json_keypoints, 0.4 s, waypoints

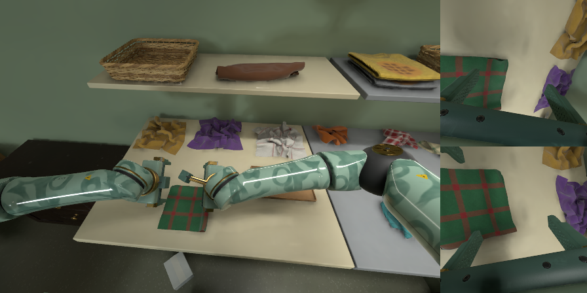R 430 87 918, 48 36 -80, 85 1 52, 110. L 428 221 921, 54 0 -84, 84 1 54, 110. Base. Head 6 46. Camera 138 8 1408, 69 7 -72, 10 -99 0
{"right": {"points": [372.0, 43.9, 1013.7, 374.9, 85.6, 883.9, 485.4, 87.5, 951.7]}, "left": {"points": [364.1, 220.9, 1022.5, 483.2, 221.8, 956.0, 373.6, 220.3, 886.4]}, "base": [0.0, 0.0, 0.000], "head": [0.101, 0.800]}

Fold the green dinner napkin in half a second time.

{"right": {"points": [369.6, 43.9, 1014.5, 373.0, 85.6, 884.7, 483.3, 87.4, 952.9]}, "left": {"points": [361.7, 220.9, 1023.3, 481.1, 221.8, 957.1, 371.7, 220.3, 887.2]}, "base": [-98.9, 0.0, -0.002]}
